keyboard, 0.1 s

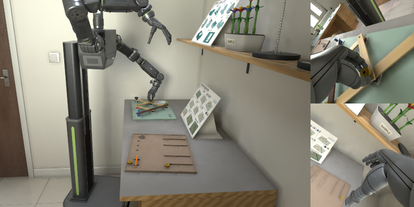R 21 75 1236, 0 100 0, 100 0 -10, 81, tips 13 -10 103, 18 89 104, 3 90 105, -11 90 102, -24 88 86. L -17 594 1983, 0 100 -1, 55 0 83, 18, tips 13 -24 104, 20 -54 105, 4 -54 105, -9 -36 47, -18 -35 42. Base. Camera 657, 1 30 95, 100 -3 0

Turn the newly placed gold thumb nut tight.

L> x15 thumb 0 -3 -1 index 0 1 0 middle 0 2 -1
